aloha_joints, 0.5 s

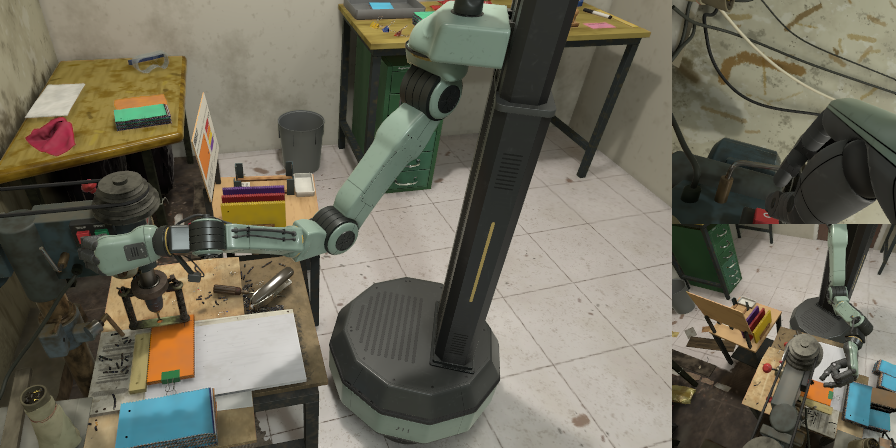R joints -48 36 81 -48 -48 -29, 723 475 844, 88 -36 -30, 42 89 17, 0, tips 20 42 148, 22 70 150, 8 52 90, -14 48 80. Torso joints 379. Base. Camera 60 1142 1561, 16 -77 -62, -97 -23 3
[-0.845, 0.629, 1.418, -0.835, -0.837, -0.514, 0.00, 0.020, 0.042, 0.148, 0.022, 0.070, 0.150, 0.008, 0.052, 0.090, -0.014, 0.048, 0.080, 0.379, 0.000, 0.000, 0.000]

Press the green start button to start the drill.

[-0.808, 0.609, 1.457, -0.786, -0.826, -0.562, 0.00, 0.020, 0.042, 0.148, 0.022, 0.070, 0.150, 0.008, 0.052, 0.089, -0.014, 0.048, 0.080, 0.379, 0.000, 0.000, 0.000]
